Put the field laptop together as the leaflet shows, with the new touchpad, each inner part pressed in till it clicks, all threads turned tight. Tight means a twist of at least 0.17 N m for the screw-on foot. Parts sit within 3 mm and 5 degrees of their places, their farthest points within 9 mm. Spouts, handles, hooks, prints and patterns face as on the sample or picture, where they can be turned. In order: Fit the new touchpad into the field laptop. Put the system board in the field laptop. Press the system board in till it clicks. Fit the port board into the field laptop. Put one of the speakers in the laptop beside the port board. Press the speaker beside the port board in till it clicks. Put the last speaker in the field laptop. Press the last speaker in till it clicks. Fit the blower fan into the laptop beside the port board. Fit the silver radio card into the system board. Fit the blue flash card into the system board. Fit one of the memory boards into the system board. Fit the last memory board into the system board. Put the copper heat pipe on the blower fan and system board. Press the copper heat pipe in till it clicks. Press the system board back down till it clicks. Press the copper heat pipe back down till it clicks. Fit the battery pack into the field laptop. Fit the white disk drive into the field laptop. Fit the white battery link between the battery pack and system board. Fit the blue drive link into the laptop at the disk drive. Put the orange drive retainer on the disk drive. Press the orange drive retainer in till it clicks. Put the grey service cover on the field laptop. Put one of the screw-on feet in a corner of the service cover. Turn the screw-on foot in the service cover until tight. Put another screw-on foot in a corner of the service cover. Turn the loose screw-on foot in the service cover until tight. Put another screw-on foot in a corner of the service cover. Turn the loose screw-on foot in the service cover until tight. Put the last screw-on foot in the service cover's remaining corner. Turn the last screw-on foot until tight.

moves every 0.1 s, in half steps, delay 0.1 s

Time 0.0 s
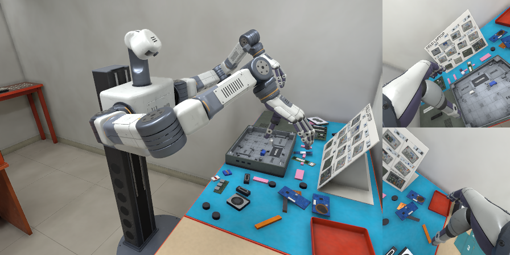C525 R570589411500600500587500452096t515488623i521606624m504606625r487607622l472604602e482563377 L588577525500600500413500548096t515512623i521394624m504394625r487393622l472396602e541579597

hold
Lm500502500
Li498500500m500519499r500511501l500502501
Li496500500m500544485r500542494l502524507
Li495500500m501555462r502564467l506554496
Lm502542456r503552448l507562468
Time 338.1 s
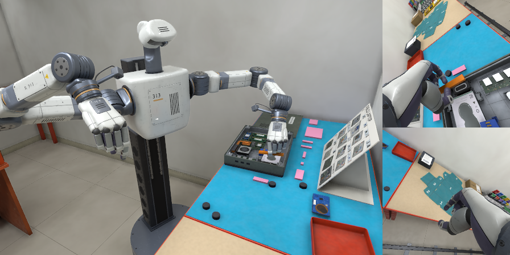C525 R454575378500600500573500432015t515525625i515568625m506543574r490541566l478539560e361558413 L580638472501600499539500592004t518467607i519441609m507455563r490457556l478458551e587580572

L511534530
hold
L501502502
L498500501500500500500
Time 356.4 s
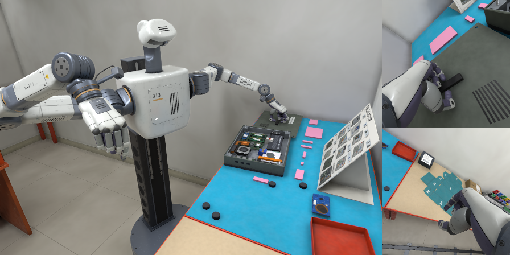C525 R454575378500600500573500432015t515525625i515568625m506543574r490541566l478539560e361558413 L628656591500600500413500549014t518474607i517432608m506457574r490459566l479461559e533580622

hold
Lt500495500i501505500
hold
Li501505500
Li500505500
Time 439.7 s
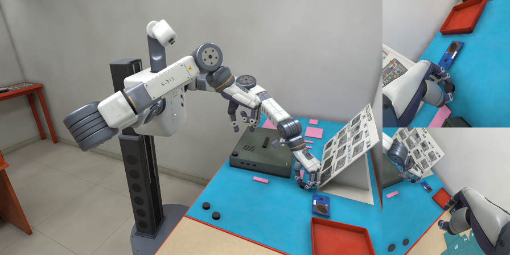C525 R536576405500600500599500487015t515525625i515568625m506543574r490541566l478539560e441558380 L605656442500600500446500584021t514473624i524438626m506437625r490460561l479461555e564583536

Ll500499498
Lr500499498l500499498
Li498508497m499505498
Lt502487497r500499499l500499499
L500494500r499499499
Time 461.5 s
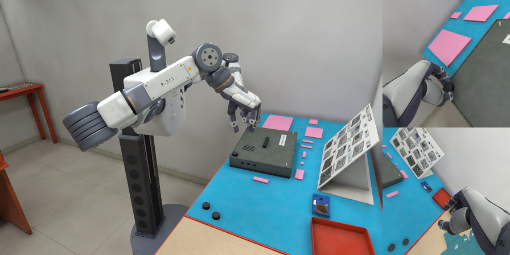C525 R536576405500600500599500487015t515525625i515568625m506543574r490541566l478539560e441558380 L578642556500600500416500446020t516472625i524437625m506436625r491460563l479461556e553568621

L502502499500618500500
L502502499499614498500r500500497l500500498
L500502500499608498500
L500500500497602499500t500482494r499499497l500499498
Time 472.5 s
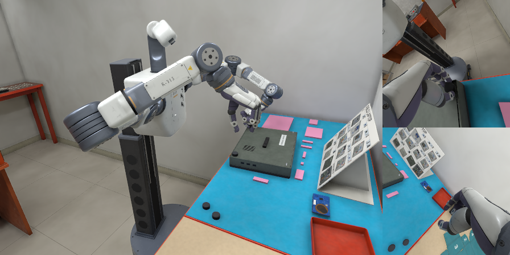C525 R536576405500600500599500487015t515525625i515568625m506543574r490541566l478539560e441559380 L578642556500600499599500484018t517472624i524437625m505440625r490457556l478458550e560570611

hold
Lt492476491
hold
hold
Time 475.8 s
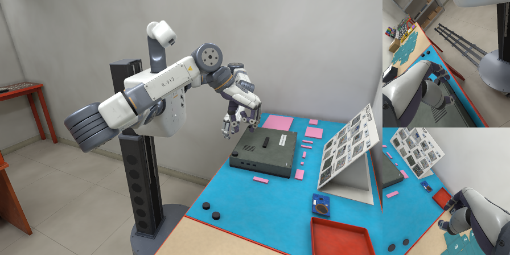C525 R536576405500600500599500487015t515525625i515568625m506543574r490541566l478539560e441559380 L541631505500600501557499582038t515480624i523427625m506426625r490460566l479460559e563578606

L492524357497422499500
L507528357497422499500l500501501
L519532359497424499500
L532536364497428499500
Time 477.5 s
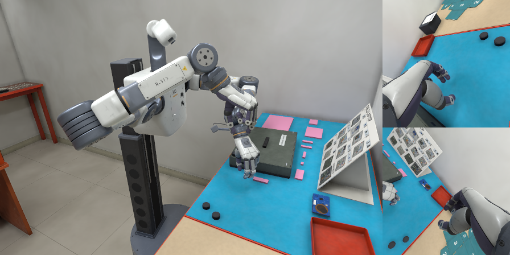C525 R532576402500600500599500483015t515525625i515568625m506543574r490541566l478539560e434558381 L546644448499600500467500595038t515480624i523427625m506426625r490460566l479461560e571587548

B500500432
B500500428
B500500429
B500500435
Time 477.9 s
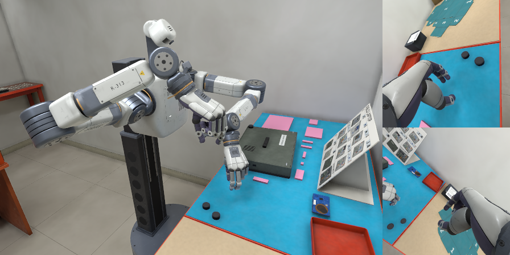C525 R504576388500600500593500462015t515525625i515568625m506543574r490541566l478539560e401558389 L528644430500600500489500599038t515480624i523427625m506426625r490460566l479461560e573587519

B500500446
B500500459
B500500475
hold
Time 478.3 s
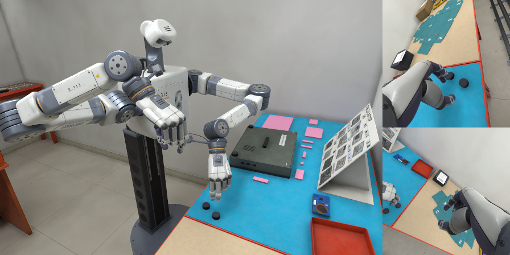C525 R485576382500600500587500450015t515525625i515568625m506543574r490541566l478539560e387558396 L515644420500600500502500600038t515480624i523427625m506426625r490460566l479461560e572587506

hold
hold
hold
hold
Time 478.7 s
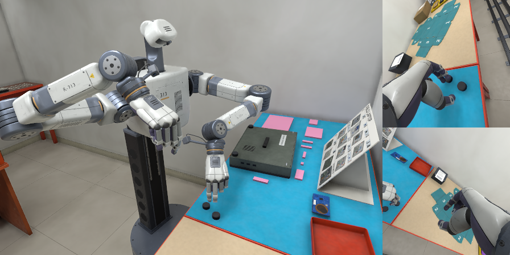C525 R483576381500600500586500449015t515525625i515568625m506543574r490541566l478539560e385558397 L513644420500600500504500600038t515480624i523427625m506426625r490460566l479461560e572587504

L494500496
L493502494
L493502494
hold
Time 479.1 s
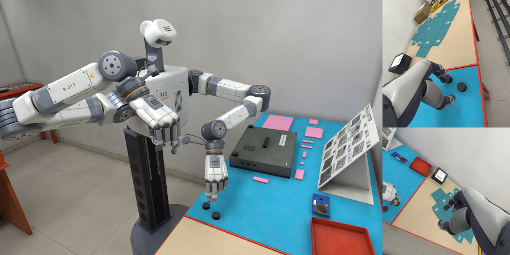C525 R483576381500600500586500449015t515525625i515568625m506543574r490541566l478539560e385558397 L513644419500600500504500600038t515480624i523427625m506426625r490460566l479461560e572587503

hold
hold
L492516501
L483534501499498498500
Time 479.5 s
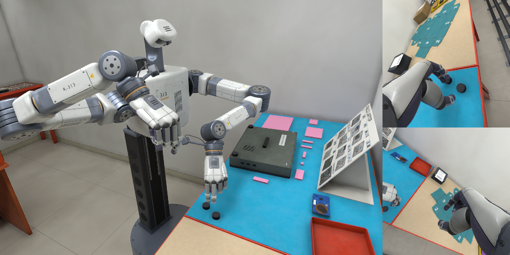C525 R483576381500600500586500449015t515525625i515568625m506543574r490541566l478539560e385558397 L512645419500600500504500600038t515480624i523427625m506426625r490460566l479461560e571587503

L478550501
L480550500
L487540501
L494526501
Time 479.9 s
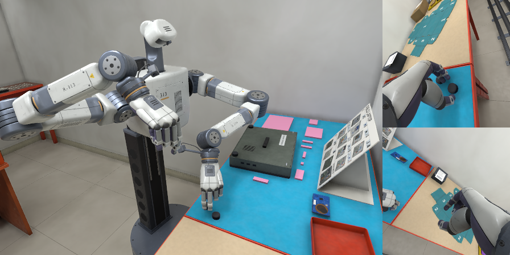C525 R483576381500600500586500449015t515525625i515568625m506543574r490541566l478539560e385558397 L508654419500600500503500600038t515480624i523427625m506426625r490460566l479461560e569594501

hold
hold
hold
Lt500496501i500504501m500505500
hold
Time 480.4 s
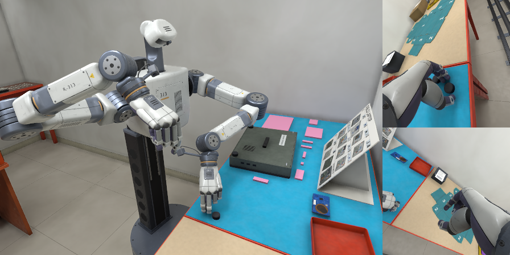C525 R483576381500600500586500449015t515525625i515568625m506543574r490541566l478539560e385558397 L508656419500600500503500600037t515479624i523427625m506427625r490460566l479461560e568595501

Lt500496500i500504500m500505500
Lt500494500i500507500m500505500
Lt500494500m500505500
Lt500495500i500506500m500505500
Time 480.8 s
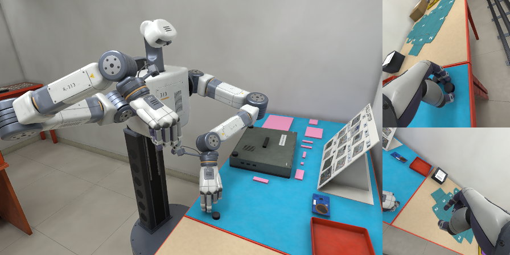C525 R483576381500600500586500449015t515525625i515568625m506543574r490541566l478539560e385558397 L508656419500600500503500600024t515473625i523434626m506434626r490460566l479461560e568595501

Lt500500499i500501500m500506500
Lt500494498i500504499m500502499l500500499
Lt501487497i499506498m500503498r500500498l500500498
Lt501484496i499507498m500504497r500500497l501500497
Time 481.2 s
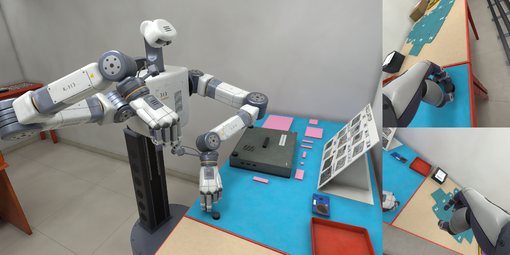C525 R483576381500600500586500449015t515525625i515568625m506543574r490541566l478539560e385558397 L508656419500600500503500600022t515473624i524436626m506436626r490460565l479461559e568595501

Lt501486497
Li499508498m500506498r500500497l501499497
Lr500500497
Lt501486496m500506498l501500498
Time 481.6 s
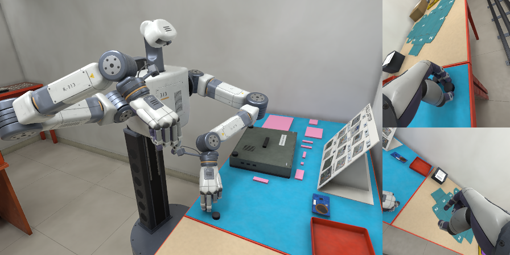C525 R483576381500600500586500449015t515525625i515568625m506543574r490541566l478539560e385558397 L508656419500600500503500600021t515472624i524436626m506436625r490460562l479461556e568595501

Lr500500497l500500498
Ll500500498
Lt502485496r500499497l500500498
Li499509497m500507497l500499498
hold
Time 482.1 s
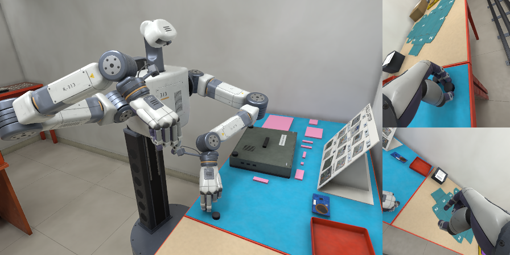C525 R483576381500600500586500449015t515525625i515568625m506543574r490541566l478539560e385558397 L508656419500600500503500600021t515472624i524436626m506436625r491460558l479461553e568595501

hold
L500494500i498508498m500506498r499499499l500499499
L503484501500498500500
L511460504500492500500e507474501
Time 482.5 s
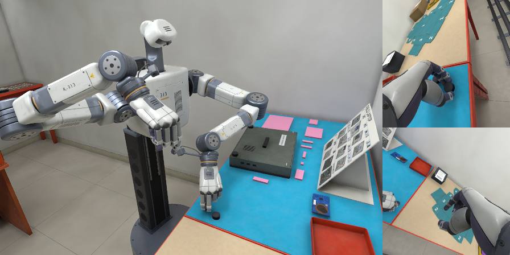C525 R483576381500600500586500449015t515525625i515568625m506543574r490541566l478539560e385558397 L508655419500600500503500600021t516472624i524436626m506436625r490459557l478459552e569594501

L522440510500480500500r500498499l500499499e513460505
L550436524500456500500
L579446540500430500500
L598458549502414499500
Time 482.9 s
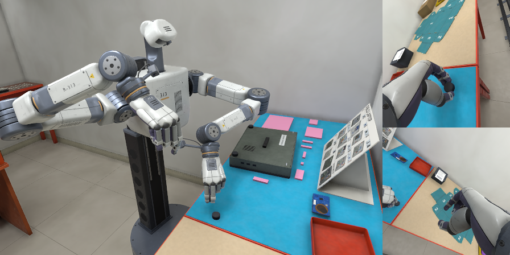C525 R483576381500600500586500449015t515525625i515568625m506543574r490541566l478539560e385558397 L514645422500600500483500599021t516472624i524435626m506436625r490457556l478458551e572588504

L601464552502410499500e522488530
L601472552502410499500e518488525
L603476551500410500500e515490524
L603480551502408499500e514496522
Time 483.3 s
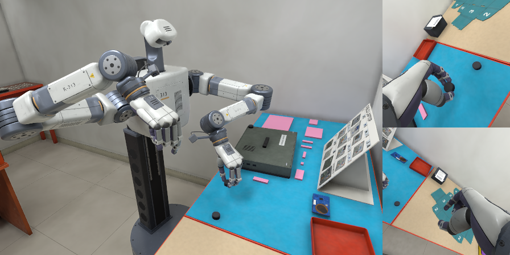C525 R483576381500600500586500449015t515525625i515568625m506543574r490541566l478539560e385558397 L531639431500600500437500578021t516472624i524435626m506436625r490457556l478458550e575587509

L603480551502408499500e512484519
L601484552502410499500e514448516
Re502500499 L603484551502410499500e513418514
L603488551502410499500e509408516
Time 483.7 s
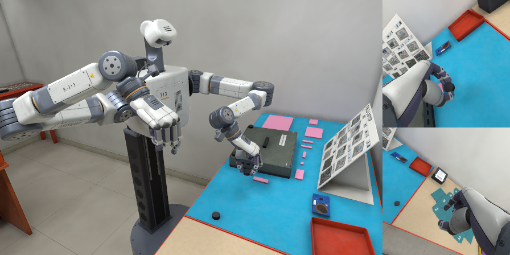C525 R483576381500600500586500449015t515525625i515568625m506543574r490541566l478539560e385558397 L550635441499600500404500529021t516472624i524435626m506436625r490457556l478458550e578583513

L601490552502410499500e501408513
L601492552502410499500e496412511
L603494551502408499500e493426510
L605496550500408500500e499458512
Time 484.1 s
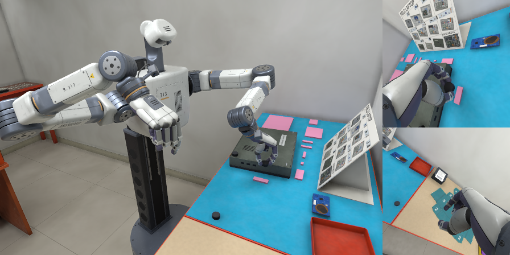C525 R483576381500600500586500449015t515525625i515568625m506543574r490541566l478539560e385558396 L570633451500600500405500470021t516472624i524435626m506436625r490457556l478458550e579566516

L600504550500412500500e500476509
L582510543502428499500e502498504
L561514530502446499500e502510499
L533512516502470499500e503512501
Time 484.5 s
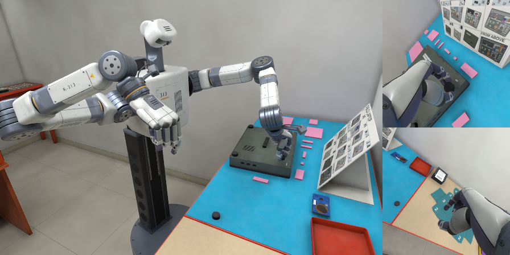C525 R483576381500600500586500449015t515525625i515568625m506543574r490541566l478539560e385558396 L589633460500600500436499423021t516472624i524435626m506436625r490457556l478458550e579559518

L514506507
hold
hold
hold
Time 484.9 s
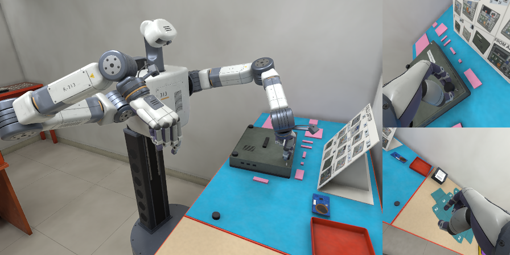C525 R483576381500600500586500449015t515525625i515568625m506543574r490541566l478539560e385558396 L593635462500600500447500415021t516472624i524435626m506436625r490457556l478458550e579561518

L501508497
L504516494
L504524494499502498500
L504526494
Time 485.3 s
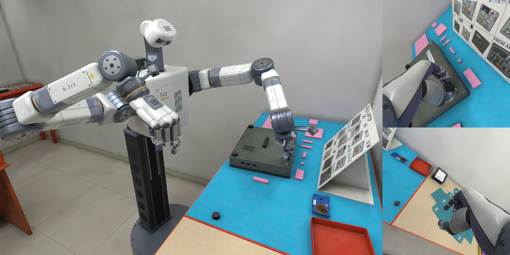C525 R483576381500600500586500449015t515525625i515568625m506543574r490541566l478539560e385558396 L593636462500600500447500415021t516472624i524435626m506436625r490457556l478458550e579562517

L503524497
L502518499498500501500
L500512500
L500512500
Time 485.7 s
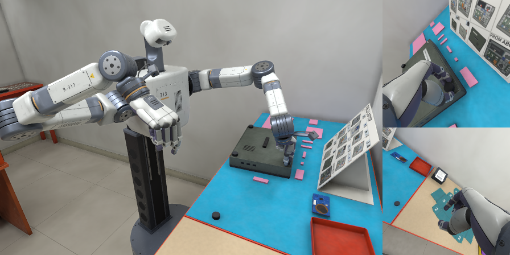C525 R483576381500600500586500449015t515525625i515568625m506543574r490541566l478539560e385558396 L594640461500600500446500416021t516472624i524435626m506436625r490457556l478458550e579564517

hold
hold
hold
hold
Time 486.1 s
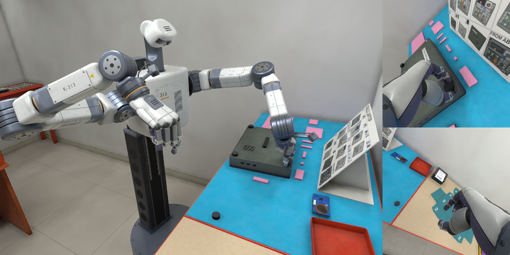C525 R483576382500600500586500449015t515525625i515568625m506543574r490541566l478539560e385558396 L594642461500600500446500416021t515471624i524435626m506436625r490457556l478458550e579565516

L499502498500512500500t502484495i499511496m500508497
L499502498500526500500t502483495
L499500498500554500500
L499500498500578500500i498510497e511470541
L499500498500600500500
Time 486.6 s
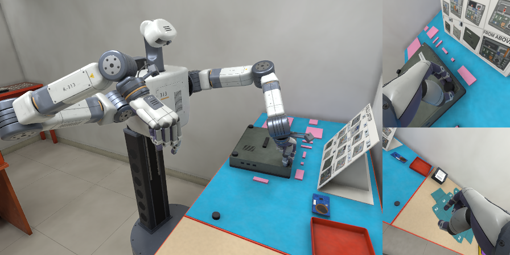C525 R483576381500600500586500449015t515525625i515568625m506543574r490541566l478539560e385558396 L594642461500600500428500430020t515471624i524436625m506436625r490457556l478458550e581562521

L499500498500614500500e519468573
L500500500498620501500
L499500498498622501500e519484599
L497500499498622501500e520506616
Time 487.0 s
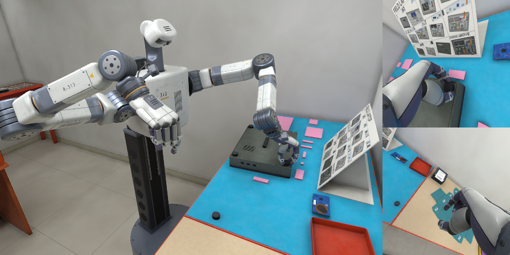C525 R483575381500600500586500449015t515525625i515568625m506543574r490541566l478539560e385558396 L594642461500600500401500487020t515471624i524436625m506436625r490457556l478458550e584558532

L497500499500622500500
L498500501498616501500
L498500501498612501500
L498500501498600501500e500514559
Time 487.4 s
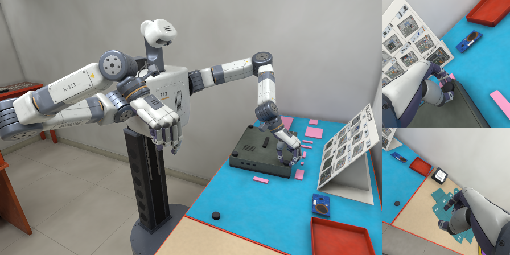C525 R483576382500600500586500449015t515525625i515568625m506543574r490541566l478539560e385558396 L594642462500600500427500569020t515471624i524436625m506436625r490457556l478458550e586560556

L497500499500586500500e501526543
L499500498498568501500
L499500498498558501500
L499500498498554501500
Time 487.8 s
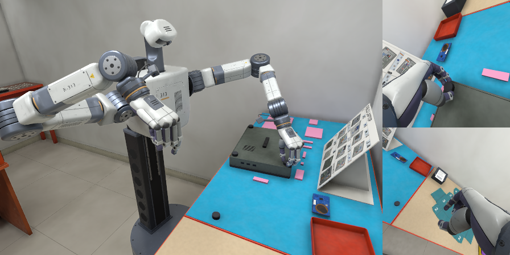C525 R483576381500600500586500449015t515525625i515568625m506543574r490541566l478539560e385558396 L594642462500600500473500596020t515471624i524436625m506436625r490457556l478458550e586563562

L497500499500554500500
L498500501500560500500
L500500500500568500500
L500500500500580500500
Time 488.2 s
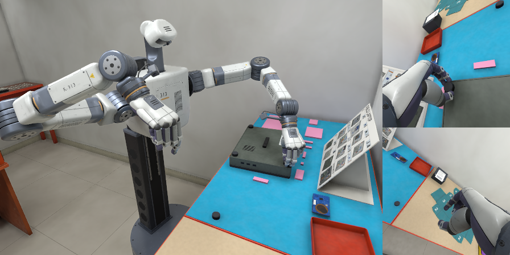C525 R483576381500600500586500449015t515525625i515568625m506543574r490541566l478539560e385558396 L594642462500600500505500600020t516471624i524436625m506436625r490457556l478458550e587568563

L500500500500592500500
L500500500500606500500e504536429
L500500500500616500500
L500500500500622500500
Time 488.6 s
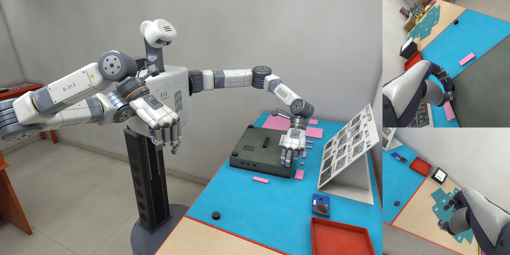C525 R483576381500600500586500449015t515525625i515568625m506543574r490541566l478539560e385558396 L594642462500600500559500581020t516471624i524436625m506436625r490457556l478458550e588577555

L500500500500624500500e483514376
L500500500500624500500e475500367
L500500500502624499500
L500500500501622497500e462492388
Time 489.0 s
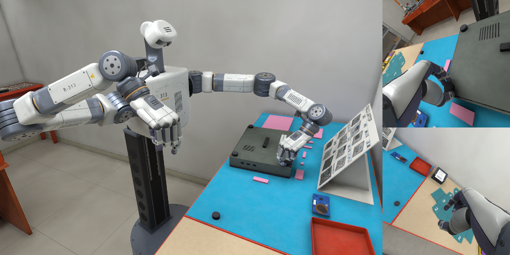C525 R483575381500600500586500449015t515525625i515568625m506543574r490541566l478539560e385558396 L594642461499600500600501503020t516471624i524436625m506436625r490457556l478458550e584580526

L500500500501622497500
L500500500501624497500e466482423
L502500499501616497500
L502500499501580497500
